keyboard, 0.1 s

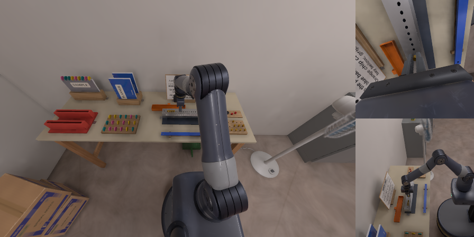R 19 619 571, 0 100 0, -1 0 -100, 10. Base. Head 0 52. Camera 723, 0 79 61, 100 0 0

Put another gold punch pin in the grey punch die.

> f2 x10
